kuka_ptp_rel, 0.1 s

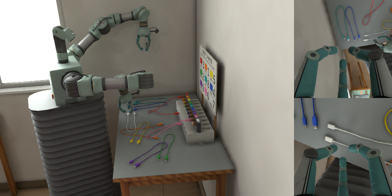R joints 92 25 -108 132 86 -77 -101, 374 -21 71, 17 26 -95, -54 -78 -31, 30, tips 0 -23 147, 20 12 146, -20 11 147. L joints 129 10 -132 44 -83 122 -110, 600 178 407, 0 0 -100, 0 -100 0, 30, tips 0 23 147, 20 -11 147, -20 -11 147. Torso joints 324. Camera -118 -1737 902, 32 86 -39, 93 -37 -7

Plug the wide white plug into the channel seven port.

R: PTP_REL {A1 -4.56, A2 3.73, A3 1.32, A4 0.18, A5 -7.50, A6 6.59, A7 -7.14}
R: GRIP(30.4)
L: GRIP(30.5)
